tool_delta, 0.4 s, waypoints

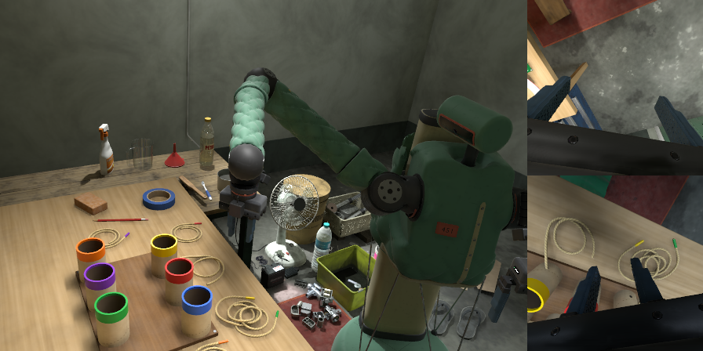R 2 670 952, 0 100 0, 92 0 -40, 40. L 549 574 617, 0 100 0, 100 0 -5, 110. Camera 833, 4 46 89, 100 -9 0

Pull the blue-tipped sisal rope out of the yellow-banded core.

R479443587500500539480 L500500500500500500500
